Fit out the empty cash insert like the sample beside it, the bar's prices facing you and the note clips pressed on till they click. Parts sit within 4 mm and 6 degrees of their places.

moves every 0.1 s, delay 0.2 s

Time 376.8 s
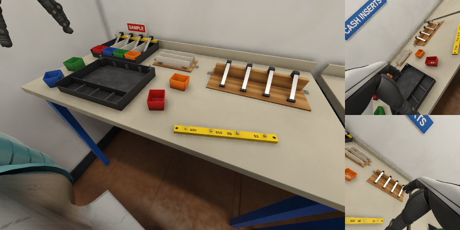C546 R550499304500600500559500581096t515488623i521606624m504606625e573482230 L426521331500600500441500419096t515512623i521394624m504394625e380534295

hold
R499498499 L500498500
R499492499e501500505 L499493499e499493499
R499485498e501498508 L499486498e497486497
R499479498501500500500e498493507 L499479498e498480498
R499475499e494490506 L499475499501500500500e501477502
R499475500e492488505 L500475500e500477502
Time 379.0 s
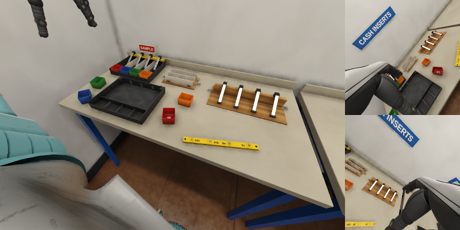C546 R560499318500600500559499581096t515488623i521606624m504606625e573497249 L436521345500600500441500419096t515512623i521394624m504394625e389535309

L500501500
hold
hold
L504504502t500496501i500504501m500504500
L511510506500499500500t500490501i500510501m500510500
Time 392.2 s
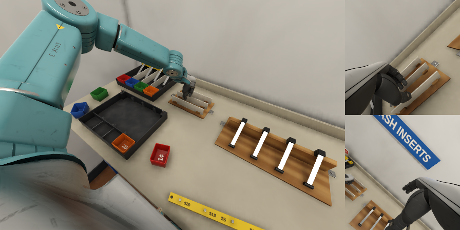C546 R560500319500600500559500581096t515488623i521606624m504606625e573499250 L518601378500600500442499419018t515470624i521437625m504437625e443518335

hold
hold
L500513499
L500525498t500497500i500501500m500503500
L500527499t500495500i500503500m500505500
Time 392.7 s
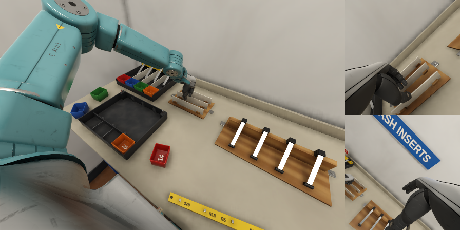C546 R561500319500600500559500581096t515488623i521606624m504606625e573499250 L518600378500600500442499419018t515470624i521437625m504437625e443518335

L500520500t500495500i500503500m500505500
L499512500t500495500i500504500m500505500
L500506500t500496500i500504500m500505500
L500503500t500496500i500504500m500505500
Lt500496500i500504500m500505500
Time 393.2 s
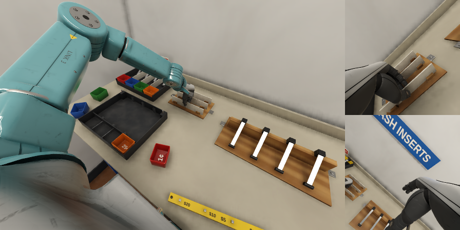C546 R561500319500600500559500581096t515488623i521606624m504606625e573499250 L518611377499600500442499419008t515465624i521440625m504442625e446523337

Li500504500m500502500
Lt500500499i500504500m500500499
Li500504500m500500499
Lt502481493i499509496m500507497
Lt504464483i498519490m501513494
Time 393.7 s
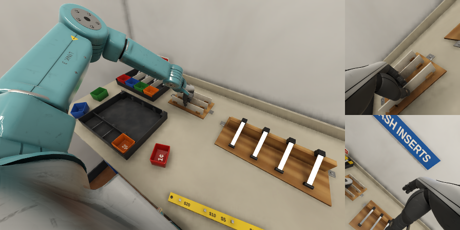C546 R560500319500600500559500581096t515488623i521606624m504606625e573499250 L518612377500600500442500419001t515462625i521446625m504446626e446524337

Lt507454472i498527483m501517491
L500499500m501518490
L500494500t506458473
L499487500i498528483
L496474498500503500500m501518489
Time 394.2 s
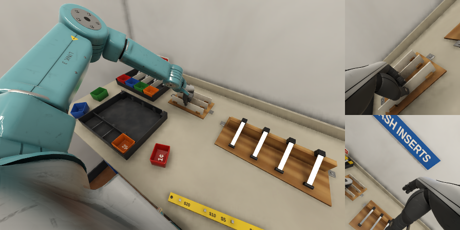C546 R561500319500600500559500581096t515488623i521606624m504606625e573499250 L518612377500600500442499419000t515458624i521447625m505447626e446524337

L492464495500507500500
L486458492500512500500
L481458490500515500500
L479464489500517500500
L478474489499519500500
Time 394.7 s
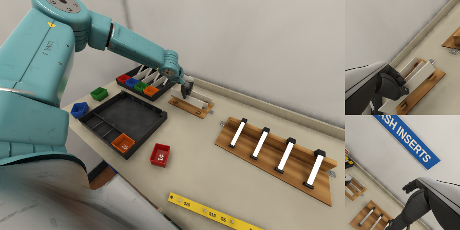C546 R561500319500600500559500581096t515488623i521606624m504606625e573499250 L514597375500600500434500425000t515458624i521447625m504447626e438515334

L477486489499519501500
L477495489500519501500
L477499488500519500500
L477500488499519500500
L477500489499519500500
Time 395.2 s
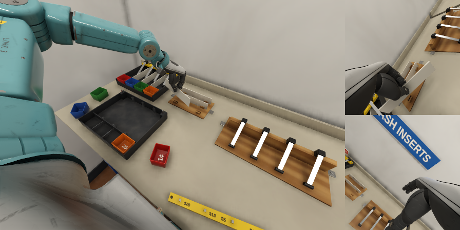C546 R561500319500600500559500581096t515488623i521606624m504606625e573499250 L502585369499600500413500451000t515458624i521447625m504447626e419516328

L477500489500519500500
L477501489500519500500
L477501488500519501500
L477500489500519500500
L478499489500519500500
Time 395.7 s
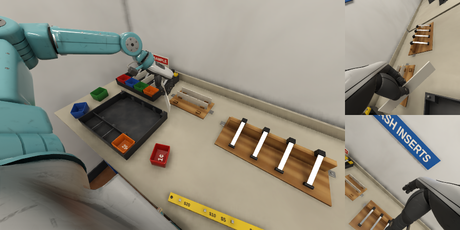C546 R561500319500600500559500581096t515488623i521606624m504606625e573499250 L490585363500600500401500484000t515458624i521447625m504447626e407526324

L478500488500519500500
L477500488500518500500
L477500489500518501500m501519489
L477500489500519501500
L478503489500519500500
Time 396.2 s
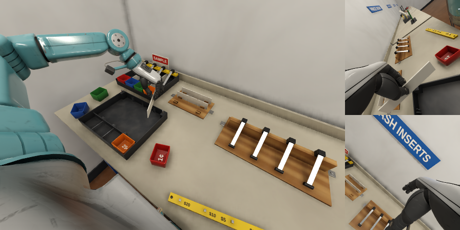C546 R561500319500600500559500581096t515488623i521606624m504606625e573499250 L478585357501600500402501518000t515458624i521447625m504447626e400531320

L478508489500518500500
L479519490499516501500
L483528491499514501500
L489527494500509501500
L494519497500505500500
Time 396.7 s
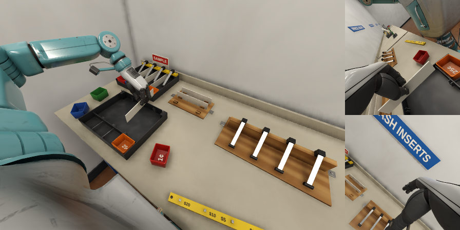C546 R561500319500600500559500581096t515488623i521606624m504606625e573499250 L466589351500600500413500549000t515458624i521447625m504447626e397535317

L498510499
hold
L500500500
hold
L500500500
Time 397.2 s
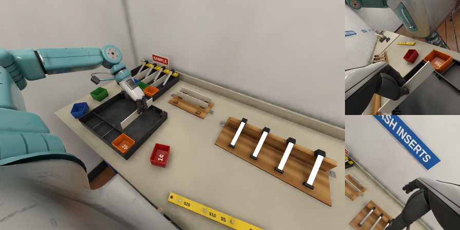C546 R561500319500600500559500581096t515488623i521606624m504606625e573499250 L463598349500600500418500557000t515458624i521447625m504447626e397536317

L500504501498502496500t506459474m501519488
L500508501496503492500
L499512500497502494500
L499512500
L501509501
L502507502
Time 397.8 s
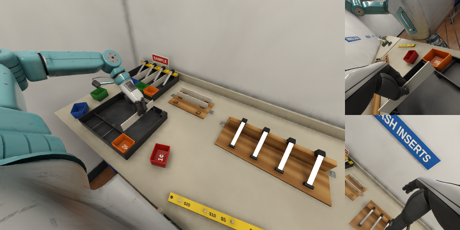C546 R560500319500600500559500581096t515488623i521606624m504606625e573499250 L463602349508600495420509559000t515458624i521447625m505447626e398536318

L501509501
L500512500
L499515500
L500516500
L500513499e504497505
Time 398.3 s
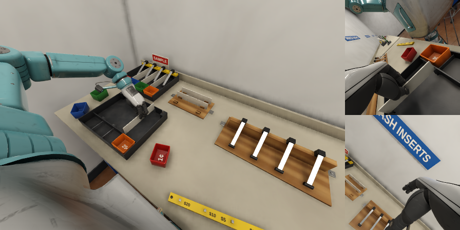C546 R561500319500600500559500581096t515488623i521606624m504606625e573499250 L463607350507600496420509560000t515458624i521447625m505447626e399536320

L500509500e504496503
L500504500m501520487e502498502
Le500499500
hold
hold
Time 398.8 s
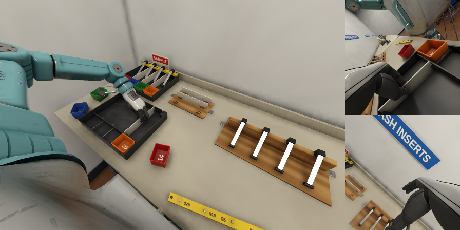C546 R561500319500600500559500581096t515488623i521606624m504606625e573499250 L463612350507600496420509559000t515458624i521447625m504447625e401535322

L500500500t504468483i498522488m501515491
L500499500t501488496i499508497m500505497
Lt500501500i500499500m500499500
L500500500500500499500t500501500i500499500
Lt500501500i500499500m500499500
Lt500501499i500498499m500498499
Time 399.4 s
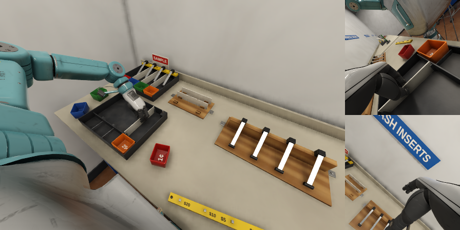C546 R560500319500600500559500581096t515488623i521606624m504606625e573499250 L463612350508600496420509560000t515460624i521445625m504446626e401535321

Lt500505499i500495499m500494499
Lt500509500i500491500m500492500
Lt500507500i500493500m500494500
Li500498500
L500497500t500501500i500501500
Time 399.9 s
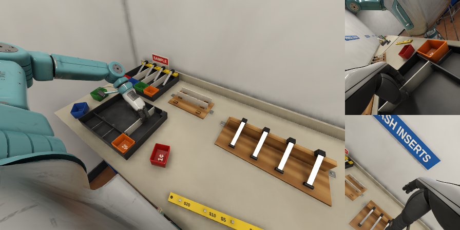C546 R560500319500600500559500581096t515488623i521606624m504606625e573499250 L463612350508600496420509560014t515467624i521438625m504439625e401535321

L500492500
L500484500
L500474500
L500465500
L500461500
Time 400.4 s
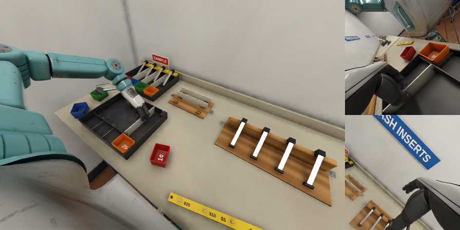C546 R560500319500600500559500581096t515488623i521606624m504606625e573499250 L463607350508600496420509560017t515469624i521438625m504437625e400535320

L500461500
L500462500
L500467500
L500477500
L500488500
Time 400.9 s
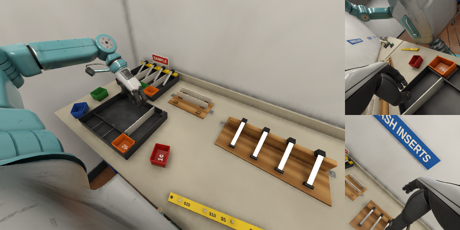C546 R560500319500600500559500581096t515488623i521606624m504606625e573499250 L463587350508600496420509559017t515469624i521438625m504437625e396535317

L500495500
L500499500
hold
hold
hold
L499501501500499501500
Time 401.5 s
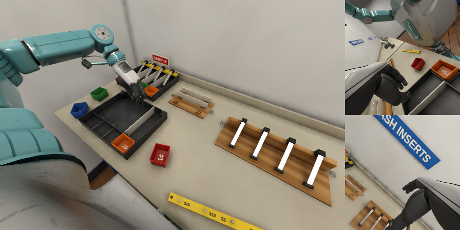C546 R560500319500600500559500581096t515488623i521606624m504606625e573499250 L463582350508600496420509560017t515469624i521438625m504437625e396534316

L496501503500497502500
L492502505500494503500
L489503507500491504500
L487504508501489506500
L485505509501487506500
L485506511500484506500
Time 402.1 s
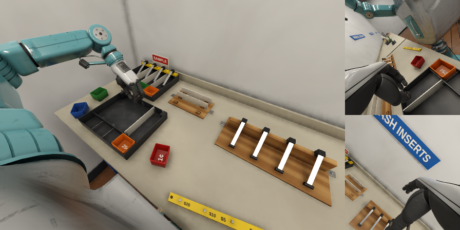C546 R560500319500600500559500581096t515488623i521606624m504606625e573499250 L460583352504600496415506553017t515469624i521438625m504437625e395536315

L485508512499482507500
Re500499500 L486509513499481507500e496517495
L488510513499479506500e498523496
L492512515499477506500e501527498
L497514515498477506500e504526500
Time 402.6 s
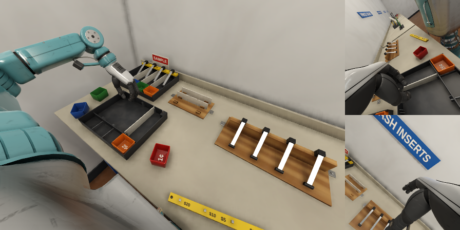C546 R560500319500600500559500581096t515488623i521606624m504606625e573499250 L451586357493600495404495526017t515469624i521438625m504437625e392542312

L503512516499477505500e507526502
L509511517499477503500e511524506
L515508518499478502500e515523509
L521506519500479502500e518521511
L526502521501479502500e522519514
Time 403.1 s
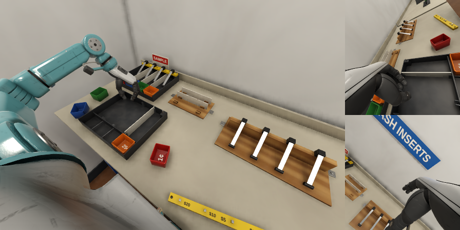C546 R561500319500600500559500581096t515488623i521606624m504606625e573499250 L451593365488599488402486484017t515469624i521438625m504437625e394555313

L529498521502480501500e524515515
L532494521502481500500
L534490520503482500500
L535486519505484499500
L534482518506485498500e523499515
